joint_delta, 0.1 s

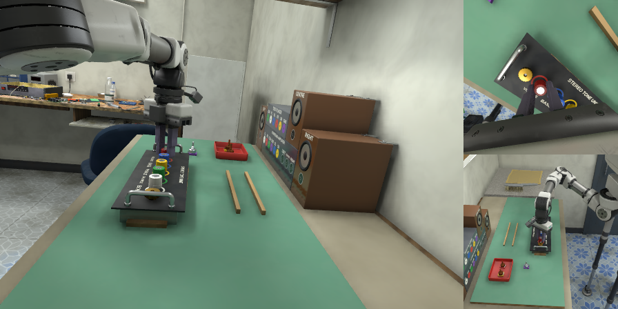R joints 54 107 -82 122 -72 88 25, 628 67 70, 0 -1 -100, 70 -71 0, 23. Torso joints 571. Base. Camera 579 -616 272, 29 92 -27, 96 -27 12

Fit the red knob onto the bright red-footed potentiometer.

R496491479502485490502477 T499 B500500500
